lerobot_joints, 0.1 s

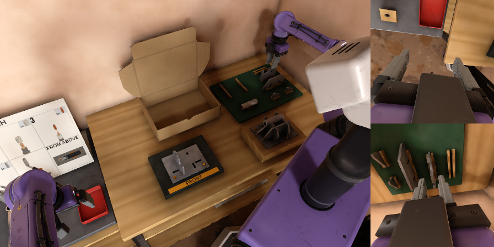R joints 114 82 66 70 -51 -111 -46, 455 -632 101, 0 1 -100, 93 -36 0, 28. L joints 155 47 15 96 -26 -77 10, 523 373 165, 10 -10 -99, -42 -90 5, 94. Torso joints 709. Base. Camera 104 313 860, 44 -43 -79, -74 -67 -4
{"right_j1.pos": 114.4, "right_j2.pos": 82.3, "right_j3.pos": 65.9, "right_j4.pos": 70.1, "right_j5.pos": -50.7, "right_j6.pos": -110.9, "right_j7.pos": -45.9, "right_grip.pos": 29, "left_j1.pos": 154.7, "left_j2.pos": 47.1, "left_j3.pos": 14.6, "left_j4.pos": 95.5, "left_j5.pos": -25.6, "left_j6.pos": -77.1, "left_j7.pos": 9.9, "left_grip.pos": 100, "t1.pos": 709.4, "forward.pos": 0.0, "left.pos": 0.0, "turn_left.pos": 0.0}

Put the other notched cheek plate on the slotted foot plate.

{"right_j1.pos": 114.0, "right_j2.pos": 82.2, "right_j3.pos": 65.7, "right_j4.pos": 70.2, "right_j5.pos": -51.1, "right_j6.pos": -110.3, "right_j7.pos": -46.0, "right_grip.pos": 29, "left_j1.pos": 154.7, "left_j2.pos": 47.1, "left_j3.pos": 14.6, "left_j4.pos": 95.5, "left_j5.pos": -25.6, "left_j6.pos": -77.1, "left_j7.pos": 9.9, "left_grip.pos": 100, "t1.pos": 709.4, "forward.pos": 0.0, "left.pos": 0.0, "turn_left.pos": 0.0}
